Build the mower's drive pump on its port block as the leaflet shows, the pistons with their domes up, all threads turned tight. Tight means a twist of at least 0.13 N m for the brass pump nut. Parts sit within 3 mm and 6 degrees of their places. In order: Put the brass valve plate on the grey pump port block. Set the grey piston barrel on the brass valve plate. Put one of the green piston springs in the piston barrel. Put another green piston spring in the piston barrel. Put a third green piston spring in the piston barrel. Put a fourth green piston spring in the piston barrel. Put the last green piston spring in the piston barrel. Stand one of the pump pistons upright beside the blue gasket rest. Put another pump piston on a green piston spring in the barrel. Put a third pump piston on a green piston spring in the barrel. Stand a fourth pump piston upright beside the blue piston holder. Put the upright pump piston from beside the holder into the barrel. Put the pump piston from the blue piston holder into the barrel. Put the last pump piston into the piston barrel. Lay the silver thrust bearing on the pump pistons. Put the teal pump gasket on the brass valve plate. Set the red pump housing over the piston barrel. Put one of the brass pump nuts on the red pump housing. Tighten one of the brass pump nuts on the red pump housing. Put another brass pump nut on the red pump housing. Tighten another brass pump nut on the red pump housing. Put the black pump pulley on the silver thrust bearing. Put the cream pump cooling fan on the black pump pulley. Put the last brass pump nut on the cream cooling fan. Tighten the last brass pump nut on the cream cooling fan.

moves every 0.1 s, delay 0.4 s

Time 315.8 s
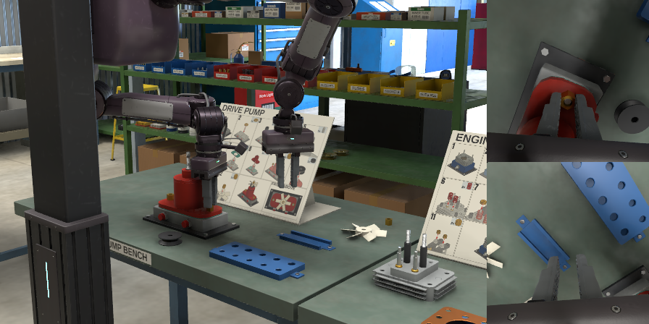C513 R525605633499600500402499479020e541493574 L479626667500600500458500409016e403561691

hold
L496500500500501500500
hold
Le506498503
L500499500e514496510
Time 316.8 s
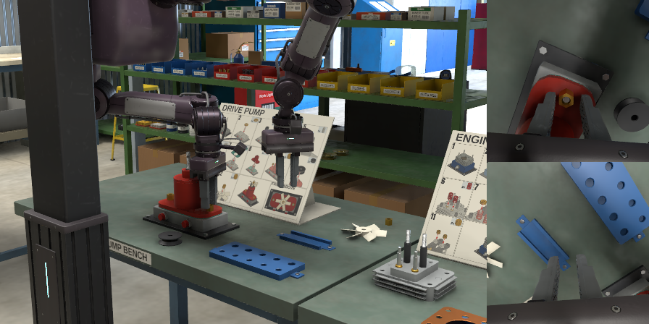C513 R525604633499600500402499479020e541493574 L479626667500600500457500410029e407560696

Le523482527
Le524480526
Le525478524
Le526475521
Le526473518
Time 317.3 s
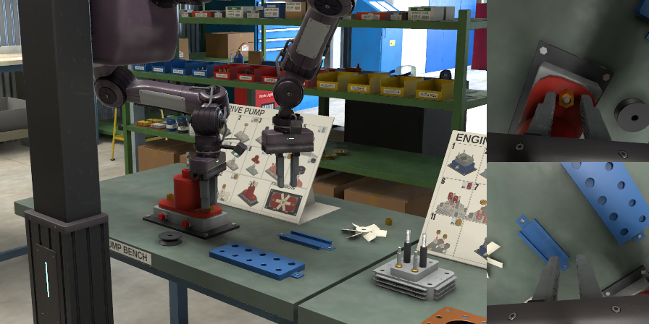C513 R525604633500600500402499479020e541493574 L479626667500600500457500410029e418552711

L499499500e527472515
Le528470512
Le528469508
Le527468504
Le527467501
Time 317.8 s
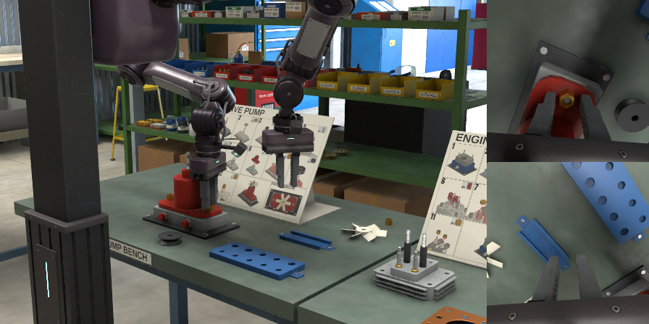C513 R525605633499600500402499479020e541493574 L479626667500600500457500409029e432539722

Le527466497
L499498500e526467493
L499494500e516476496
L499487501500499500500e506486501
L502477507500496500500
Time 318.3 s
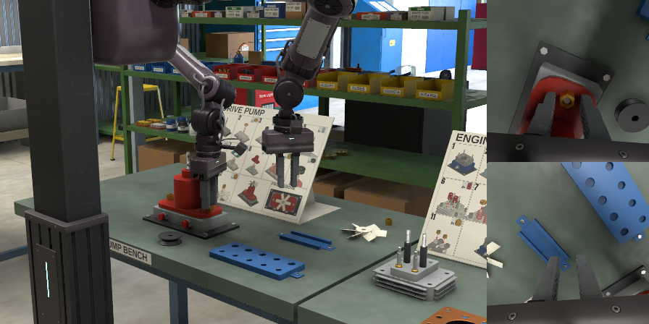C513 R525605633499600500402499479020e541493574 L479626667500600500457500410029e447521724

L505467514500492500500
L503463523500488500500
R498499500500500500540 L499464531500485500500
R492501501500496500540 L490468536500483500500
R484503502500492500540 L479473538500483500500
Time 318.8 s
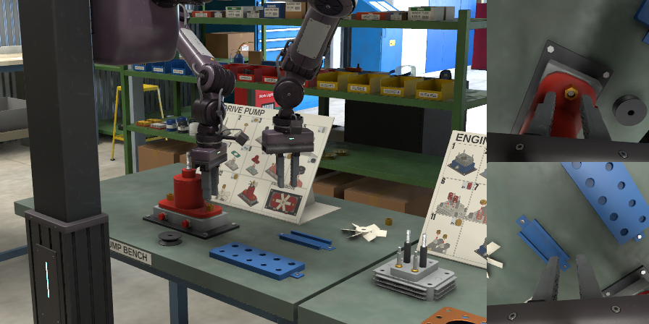C513 R525604633499600500402499479020e541493574 L480616670500600500463500407029e450510727

R470506504500485500540 L471480538500483500500
R457508506500477499540e508515524 L466485537500483500500
R450510508500473499540 L462490535500483500500
R448511509500472500532 L459493533500482501500
R448512508500472501500 L458496532501482501500
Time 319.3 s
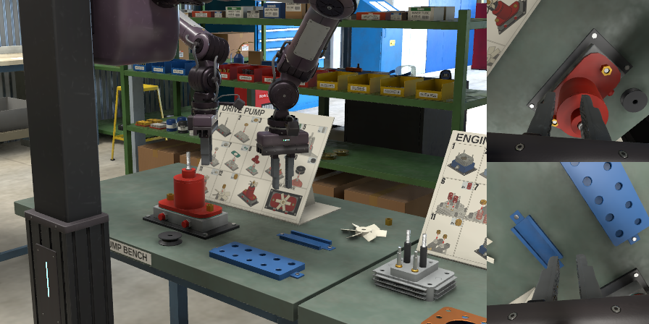C513 R518606634499600500406499466029e542494577 L474600689500600500494500400029e435500745

R448514507500471500500 L457499531501483500500e447492516
R449515508501471500500 L456503529500483500500e444493511
R449517508501472500500 L456506528500483500500
R451520507500472500500e481532556 L458510526500484500500
R452522507500472500500e474531554 L462514522500485500500
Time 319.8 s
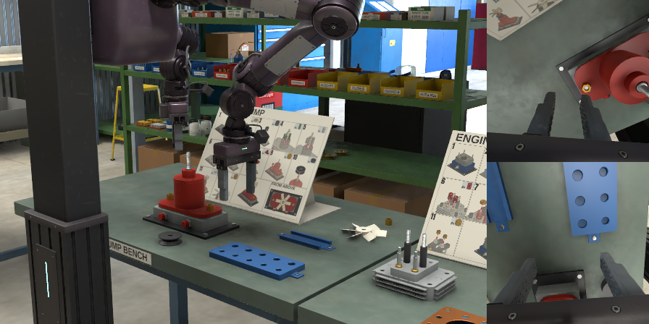C513 R491613639500600499437499423076e546508601 L452597708500600500527500404029e408496758

R455524507500473500500 L472513515500488501500
R459525505500474501500 L484510509500493501500
R471520504501480501500 L494506503501497500500
R483513502501488500500
R492506500500494500500
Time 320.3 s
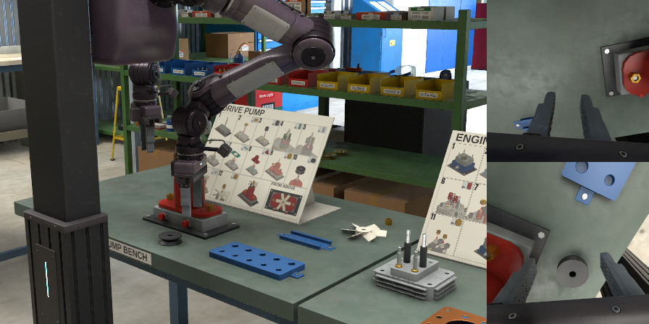C513 R464625644500600499485499401076e534526630 L432603721500600500554500416029e380495758

hold
hold
hold
hold
hold
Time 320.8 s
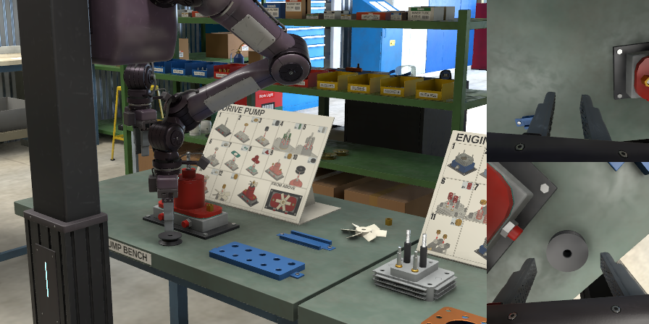C513 R455631646500600500507500400076e526532638 L430604723500600500556500417029e378496758

R501500498 L501499498
hold
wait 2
R500503499
R500508499e500504494
R500514499e499508489
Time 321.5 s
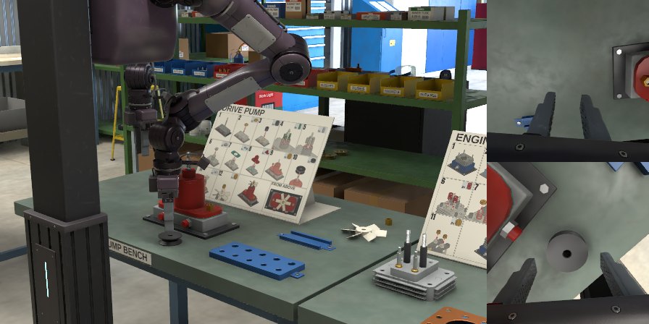C513 R455631646500600500507500400076e526532638 L430604722500600500556500417029e378496758

R500517499e498508491
R500516499e498507494
R500513499e498506494
R500509499e500505492
R500504499e500503492
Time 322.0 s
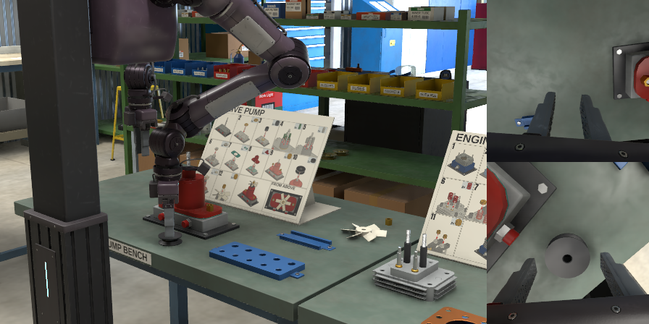C513 R456637646500600499507499400076e525535635 L430604722500600500556500417029e378496758

Re501501495
hold
R500500499
R500500499501500500469
hold
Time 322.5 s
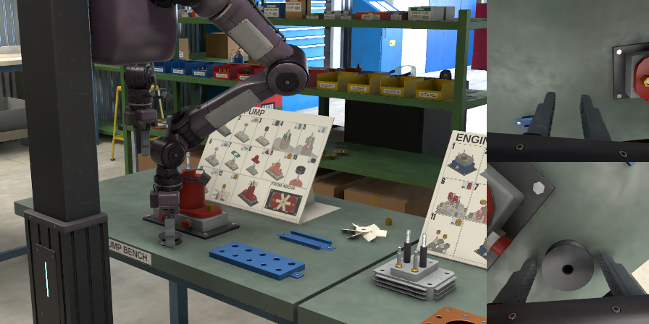C513 R456641646500600499507499400076e524537631 L430604722500600500556500417029e378496758

R500500499500500500500
hold
hold
hold
hold
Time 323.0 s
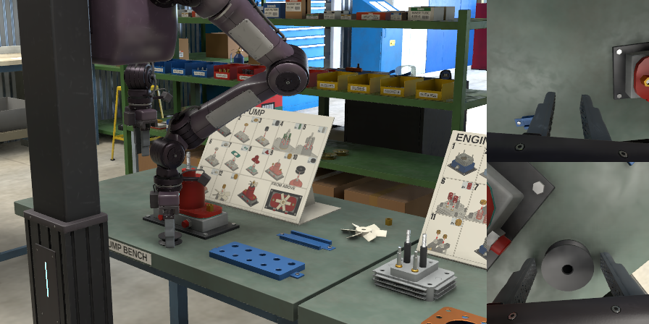C513 R456641646500600500507500400068e524537631 L430604722500600500556500417029e378496758

hold
R500495499
R500488499
R501474501
R501461503
R501452506e507491505
R502448509e505488514
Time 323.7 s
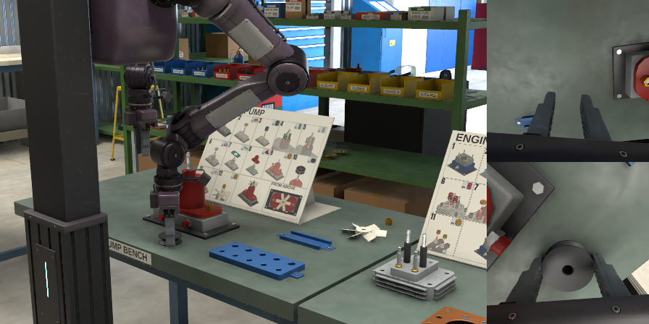C513 R456640646500600500507500400057e525537631 L430604722500600500556500417029e378496758

R503447512e504477530
R504448514e503461544
R505450518e503448548
R506452522e502440543
R508459529e502438532
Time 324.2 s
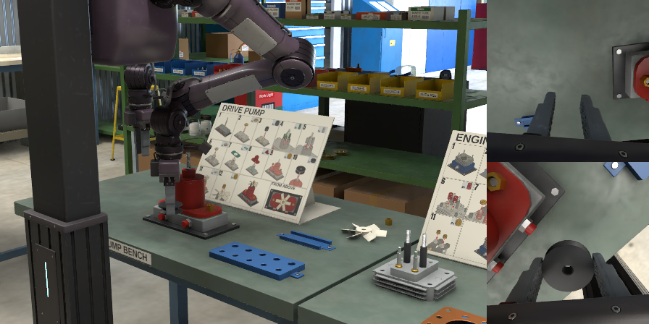C513 R457617649499600500507500400057e529529636 L430604722500600500556500417029e378496758

R510467535e501437522
R511480540e498444515
R511493542e498465508
R509500533
R506502520
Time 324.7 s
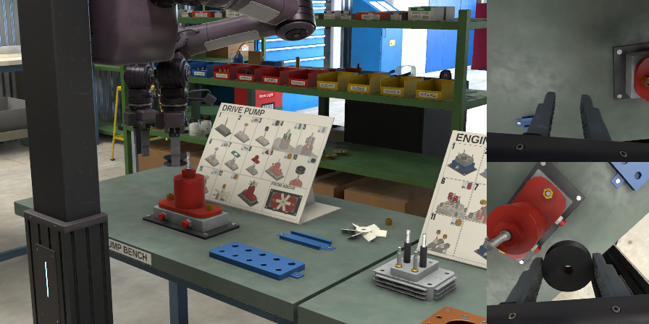C513 R460592663500600500507500400057e530498657 L430604723500600500556500417029e378496758

R503501509
hold
hold
hold
R500500499
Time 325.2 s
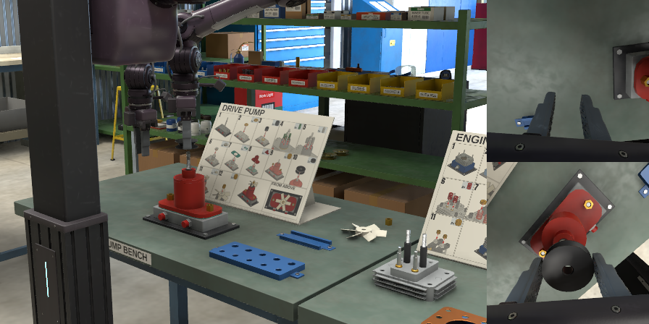C513 R466590680500600500507500400057e529490659 L430604723500600500556500417029e378496758

R500501499
R500504499
R501506499
R501508498
R500509498
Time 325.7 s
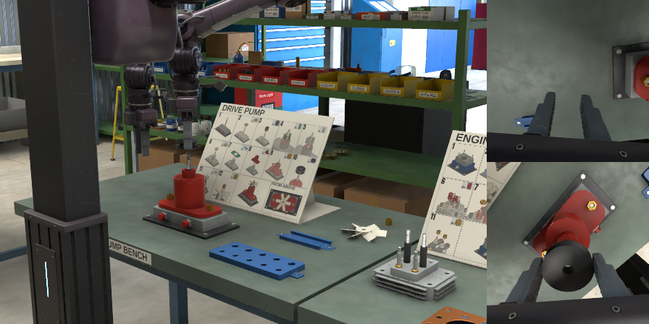C513 R465590680500600500507500400057e528490659 L430604722500600500556500417029e378496758

R500511498
R500513499
R500515499
R500515498
R500512498
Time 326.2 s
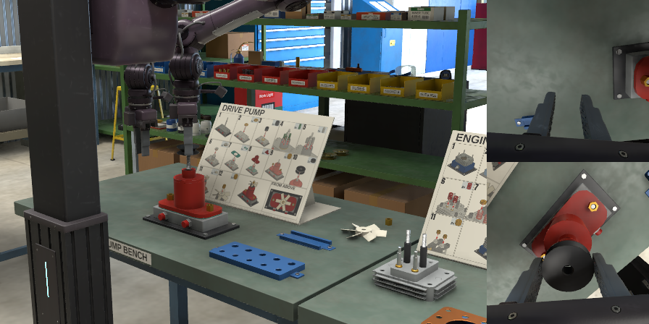C513 R466595680500600500507500400057e528493659 L430604722500600500556500417029e378496758

R500508499501500499500
R500504499
R499502498500500500500
hold
hold
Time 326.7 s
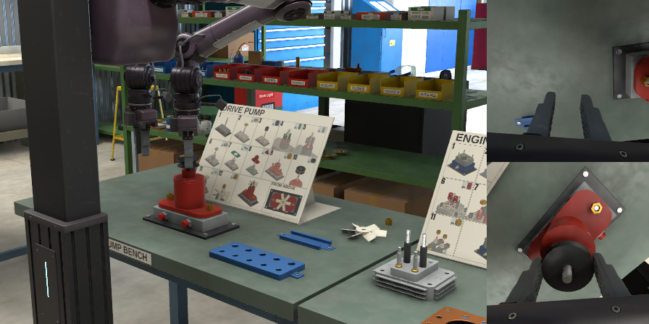C513 R466603680500600500507500400057e527498660 L430604722500600500556500417029e378496758

R500501498500500500513
hold
hold
hold
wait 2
R500496498
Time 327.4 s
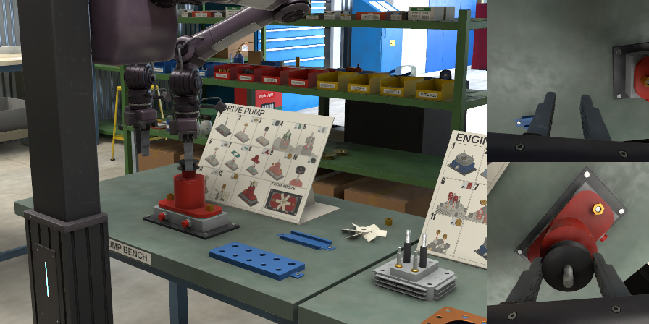C513 R466604680501600500507500400066e526499660 L430604722500600500556500417029e378496758

R500490499
R501482499
R504473498e506480497
R514476495500502500516
R527488492500503500500
R539500490500504501500
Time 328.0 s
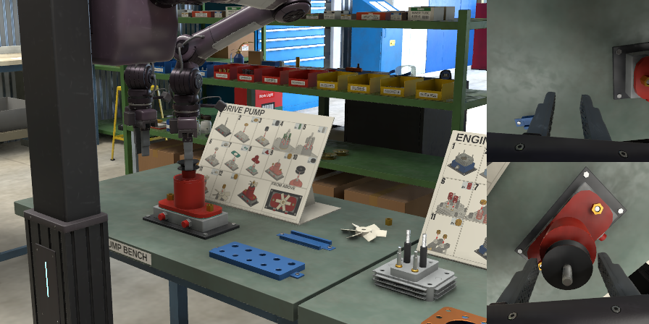C513 R466601680501600500507500400070e527496660 L430604722500600500556500417029e378496758

R548508488500505501500
R551511487500505500500
R551512487500505500500e520493460
R550512487500505500500
R550512488500505499500e515503458
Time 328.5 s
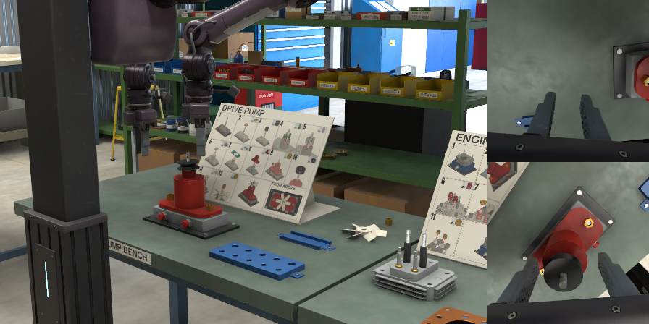C513 R479594677500600500502500400081e539490645 L430604722500600500556500417029e378496758

R550512488500505499500e513509456
R551513487500505500500e509510457
R551514487500505500500e505510463
R550515487500505500500e502508472
R549516488500505500500e501508476
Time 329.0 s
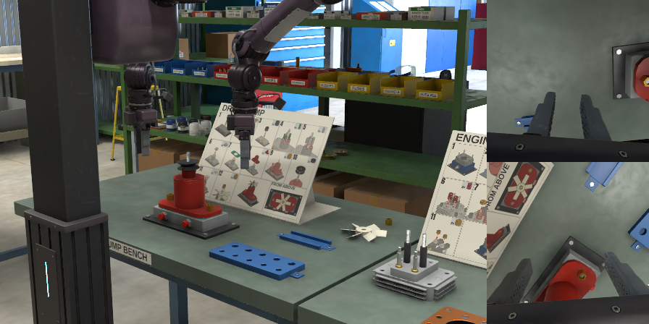C513 R507601670500600500492500400086e548490622 L430604722500600500556500417029e378496758

R548517489501505500500e499512481
R548519488500505499500
R547520488500505499500
R546522489500505500500
R546524489500505500500
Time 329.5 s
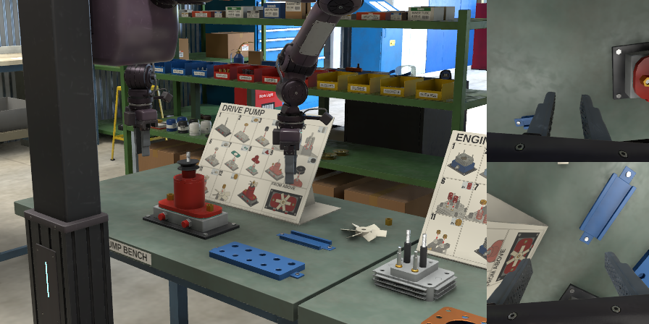C513 R535610663499600500483500401086e549495605 L431604722500600500556500417029e378496758

R543525490501505499500
R540526490501505499500
R533522492500504500500
R522515495
R511508497500501499500
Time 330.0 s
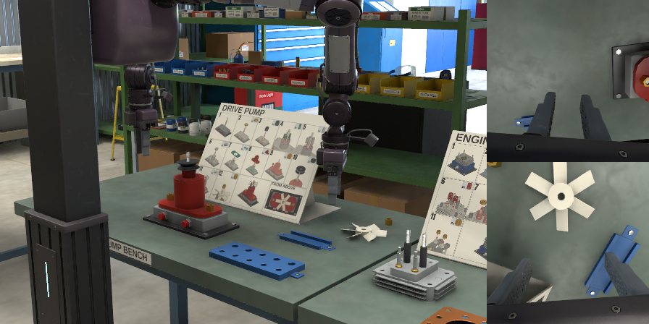C513 R562623657499600499474499404086e548501606 L431604722500600500556500417029e378496758

R503502498
hold
hold
hold
hold
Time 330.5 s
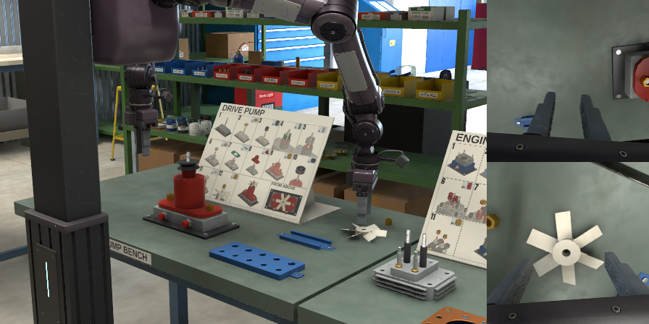C513 R575632654499600500469499405086e546507611 L431604722500600500556500417029e378496758

hold
R498499500
hold
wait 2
R499503500
R499507500
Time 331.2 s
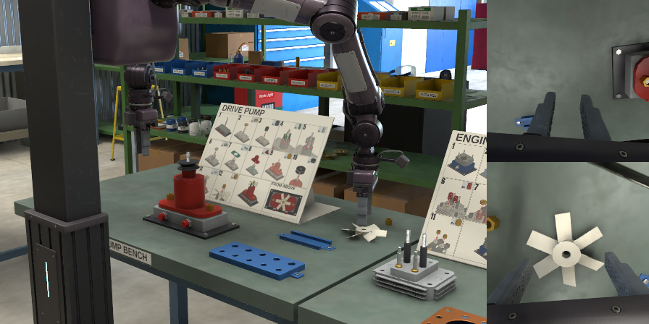C513 R574632654500600500469500405086e546507611 L431604722500600500556500417029e378496758

R499513500
R500517500
R499517500
R499512500
R499507500
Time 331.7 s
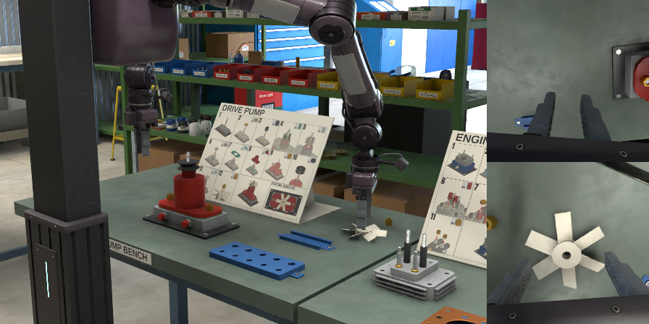C513 R575635654500600500469500405086e545510613 L431604722500600500556500417029e378496758

R499504499
hold
hold
hold
R499500499500500500481
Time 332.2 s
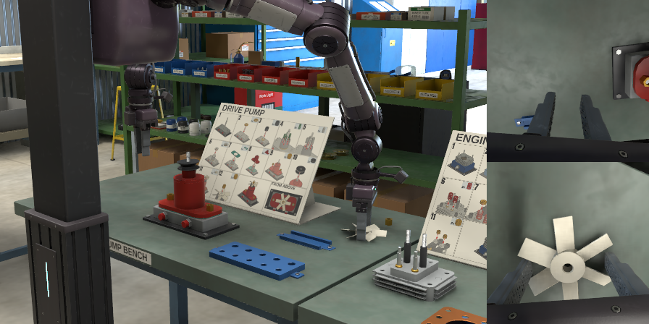C513 R575642655500600500469500405086e543515617 L431604722500600500556500417029e378496758

hold
hold
hold
hold
hold
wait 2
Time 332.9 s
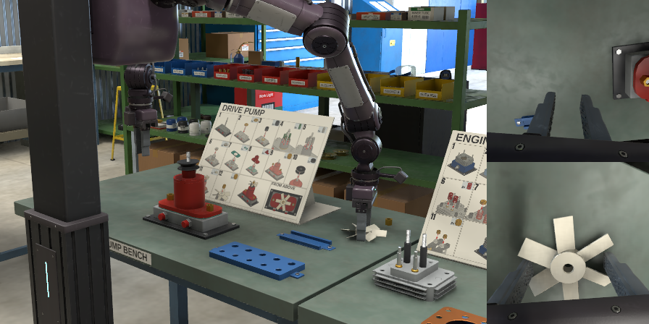C513 R575642655500600500469500405074e543515616 L430604722500600500556500417029e378496758

R499500499500500500504
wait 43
R498495499
R496490498
R488482497500502500500e507484490
R478475494500503500500e509478481
R467472494500504500500e507478475
R459471496500505500500e505481477
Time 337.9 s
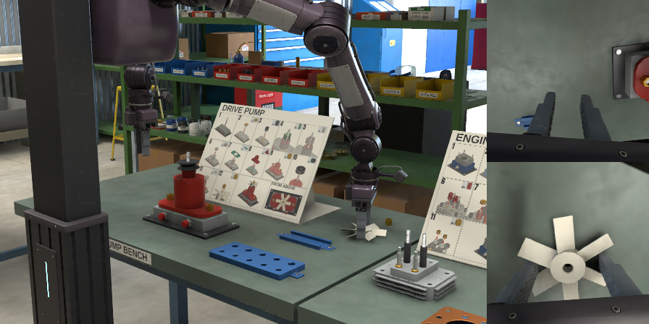C513 R574640655500600500469500405073e544513615 L431604722500600500556500417029e378496758

R455471500500505500500
R454472504500505501500
R455472507500505501500
R455473509500505500500
R455473509500505500500
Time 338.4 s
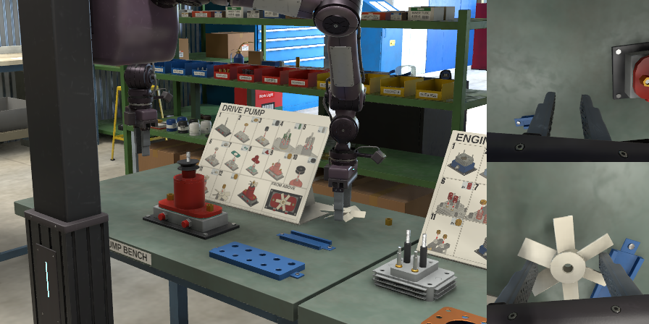C513 R556626653501600500461501408073e547502602 L430604722500600500556500417029e378496758

R455473510499505501500
R455474512499506501500e502496517
R454475513500505500500e501498522
R454476513500505500500e501498525
R454477513500505500500
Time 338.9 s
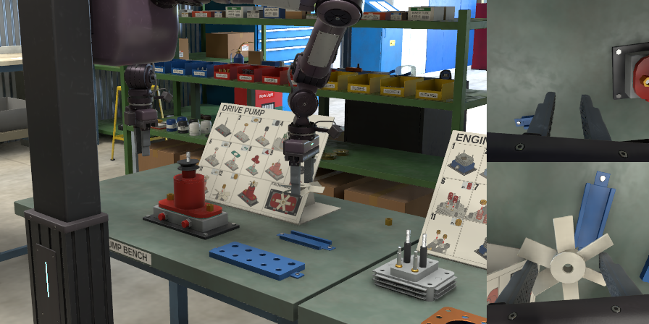C513 R531610658500600500452500412072e548498599 L431604722500600500556500417029e378496758

R454478514500505500500
R453479514500506501500
R453481515500506501500e491500546
R452483516500505500500e487490556
R451486515500505500500e481481561
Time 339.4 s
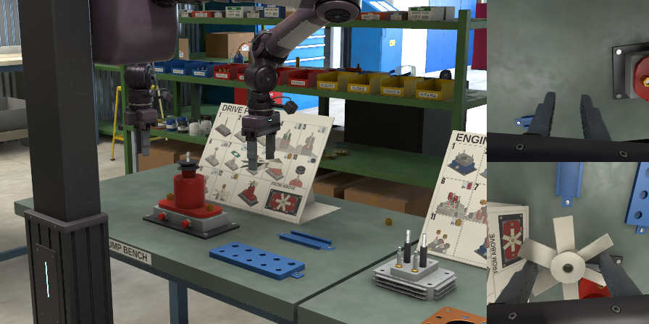C513 R507597666500600500444501417072e548498613 L430604722500600500556500417029e378496758

R450489515500506500500e476480560
R452494514499505500500e471489554
R456499512500505500500e471501543
R468503508
R480503504500502501500
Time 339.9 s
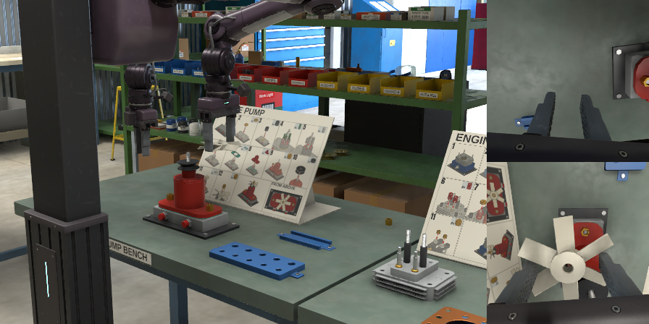C513 R480589676500600501435501424072e540492643 L430604722500600500556500417029e378496758

R491501501
hold
hold
hold
hold
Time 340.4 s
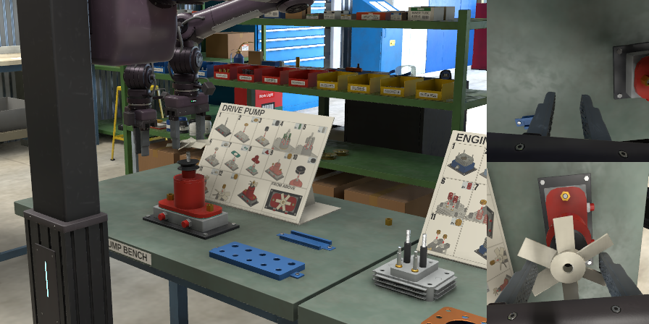C513 R465590680500600500431500427072e529494658 L430604722500600500556500417029e378496758

hold
R501500498
R501500497
hold
hold
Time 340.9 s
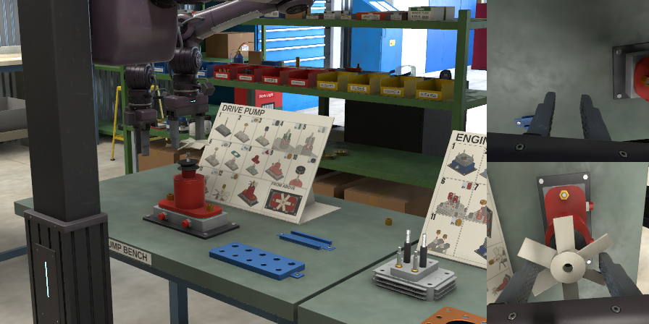C513 R465590680500600500431500427072e529494658 L430604722500600500556500417029e378496758

hold
R500501499
R500502499
R500504499
R501506498
R501507498
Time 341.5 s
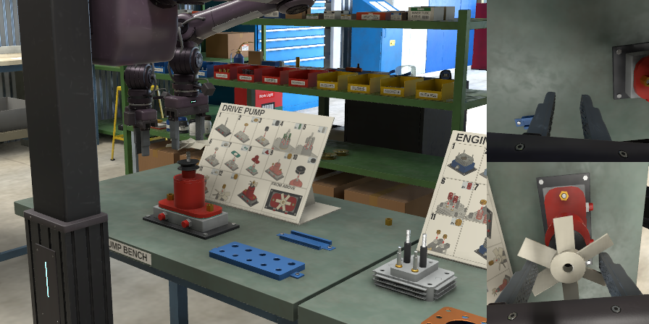C513 R465590680500600500431500427072e529494658 L430604722500600500556500417029e378496758

R500509499
R500511499
R500511498
R500510498
R500508499
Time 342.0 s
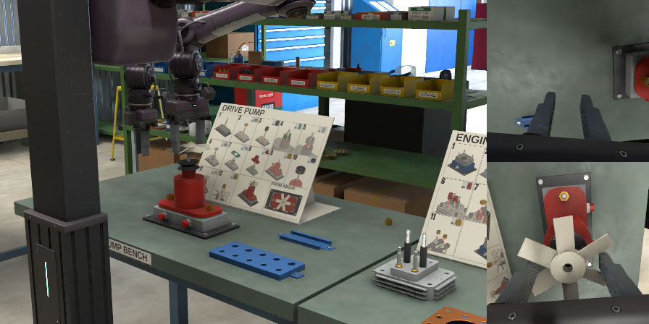C513 R466593680500600500431500427072e529496658 L430604722500600500556500417029e378496758

R500505499
R499502498
hold
hold
R500500499
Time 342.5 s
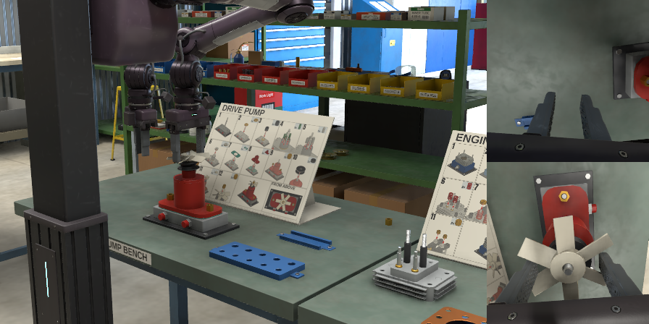C513 R466599680500600500431500427072e528499658 L430604722500600500556500417029e378496758

hold
hold
R500499499500500499513
hold
hold
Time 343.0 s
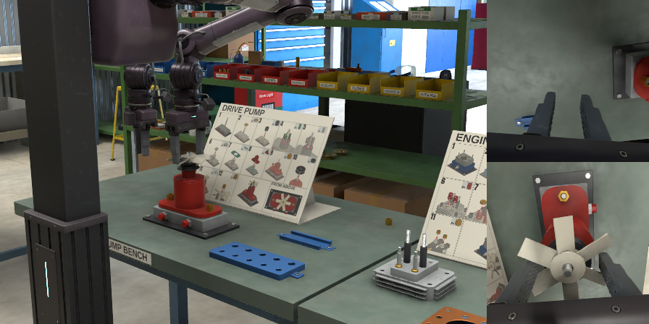C513 R465600680500600500431500427072e528500658 L430604722500600500556500417029e378496758

hold
hold
hold
R500499498
R500494498
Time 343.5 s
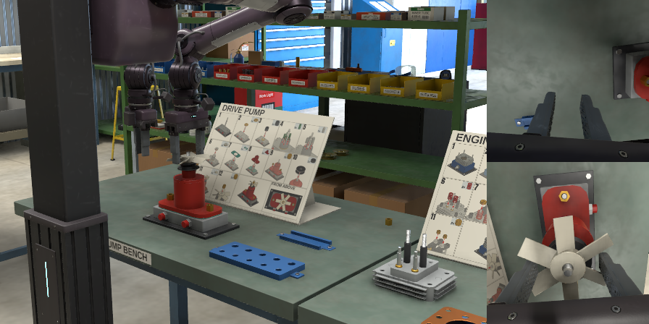C513 R465599680501600500431500427081e528500658 L430604722500600500556500417029e378496758

R500485499
R500472499e505482499
R500462498e503466502
R500454498e501453501 Le501500500
R499450499500500500500e499447499
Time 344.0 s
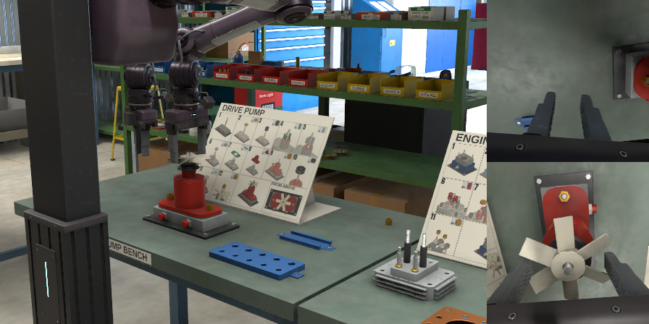C513 R465596680501600500431500427085e528498658 L430604722500600500556500417029e378496758

R500448498e498442493
R500449498e498448488
R500451498e496452484
R500456498e497459482
R500468499e500473485
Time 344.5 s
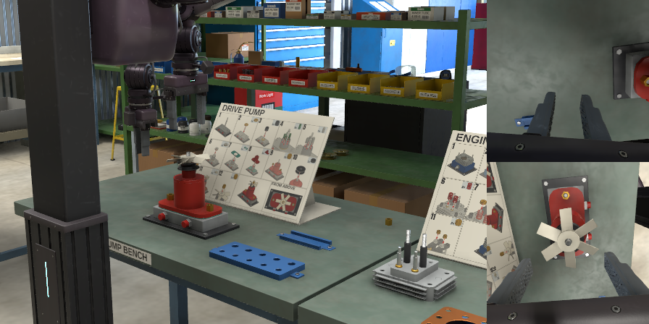C513 R466571680501600500431501427085e528473658 L430604723500600500556500417029e378496758

R500480499
R500491499
hold
hold
hold
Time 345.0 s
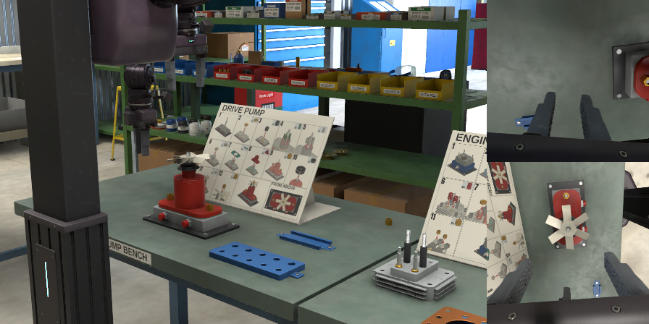C513 R466551680501600500431500427085e527454650 L430604722500600500556500417029e378496758

hold
hold
hold
R500500498
hold
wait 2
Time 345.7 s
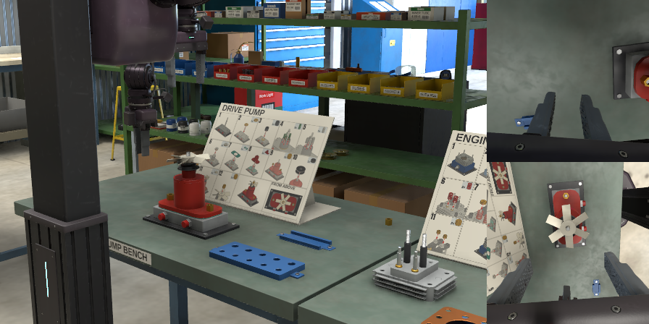C513 R466551680501600500431500427085e527454650 L430604722500600500556500417029e378496758

R500501498 L500502499
R500507498e502509499 L500507499e501507500
R500515498e502517498 L500514498e501515500
R500521498e501522499 L500521498e501521500
R500525499e501524501 L500525499e502523500
R500526499e501525502 L500526499e502524500
R500522499e501522500 L500522499e501522500
R500520498e501521499 L500520498e501521500
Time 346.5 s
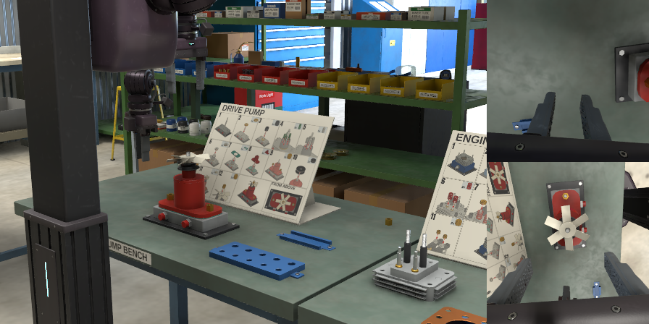C513 R466557680500600500431500427085e527461650 L430611722500600500556500417029e378502758

R500520498e501521499 L500519498e500521500
R500520498e501522499 L500520498e500521500
R500521498e501522499 L500521499e501521500
R500519499e501521498 L500518499e500520500
R500512499e501516497 L500512499e499516500
